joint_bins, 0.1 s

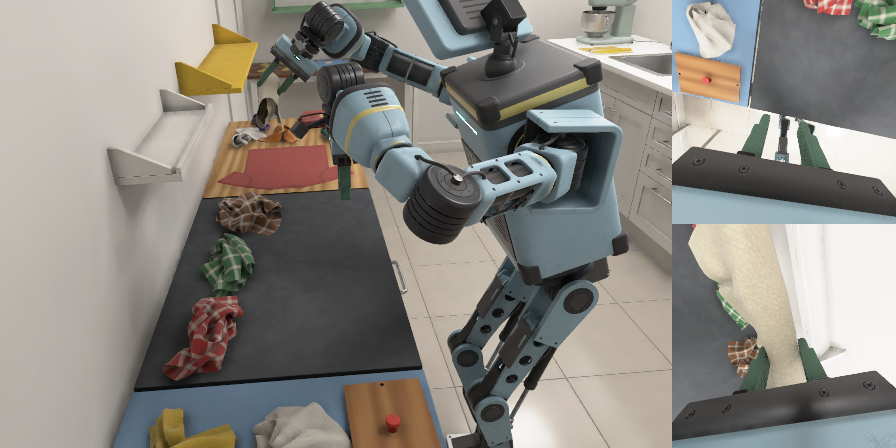R joints 127 34 -76 97 68 -92 -31, 596 -171 1277, 70 -2 -71, 71 1 70, 38. L joints 112 41 -65 106 -79 115 -112, 442 205 1159, 0 0 -100, 1 -100 0, 39. Torso joints 466. Base. Camera 506 1194 1600, -4 -88 -46, -100 7 -4

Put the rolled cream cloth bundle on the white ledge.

128 128 128 128 128 128 128 75 128 128 128 128 128 128 128 89 128 131 128 128
